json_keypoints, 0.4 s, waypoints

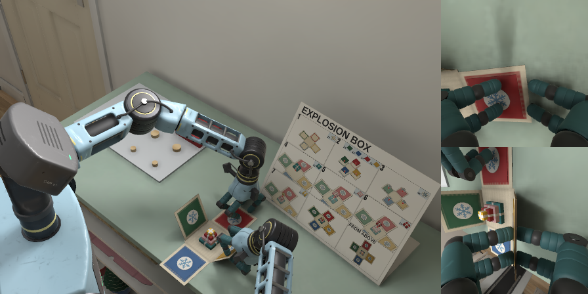R 451 35 47, -25 55 -80, 33 -73 -60, 0, tips 19 -6 108, 19 7 107, -19 7 108, -19 -6 108. L 540 177 -3, -17 -2 -99, 96 24 -17, 30, tips 19 23 109, 19 -23 109, -19 -23 109, -19 24 109. Base. Camera 119 -651 1121, 30 67 -68, 92 -40 0
{"right": {"points": [480.2, -30.4, 142.5, 447.2, 42.6, 52.6, 453.8, 28.1, 40.6], "thumb": [18.6, -5.9, 107.6], "index": [18.6, 6.9, 107.5], "middle": [-18.6, 6.7, 107.5], "ring": [-18.6, -6.0, 107.7]}, "left": {"points": [560.2, 179.8, 115.4, 563.8, 183.0, -7.1, 515.8, 170.9, 1.5], "thumb": [18.6, 23.4, 109.4], "index": [18.6, -23.1, 109.0], "middle": [-18.6, -22.8, 109.0], "ring": [-18.6, 24.2, 109.0]}, "base": [0.0, 0.0, 0.000]}

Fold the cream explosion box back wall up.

{"right": {"points": [481.7, -29.5, 142.4, 448.2, 43.2, 52.4, 454.8, 28.6, 40.4], "thumb": [18.6, 1.6, 102.1], "index": [18.6, -4.0, 97.7], "middle": [-18.6, -4.1, 98.7], "ring": [-18.6, 4.7, 98.8]}, "left": {"points": [564.9, 203.5, 121.3, 560.7, 179.0, 1.2, 513.1, 170.8, 15.2], "thumb": [18.5, 22.9, 109.0], "index": [18.6, -23.3, 109.0], "middle": [-18.6, -23.5, 108.9], "ring": [-18.6, 23.2, 109.4]}, "base": [0.3, -0.2, 0.000]}
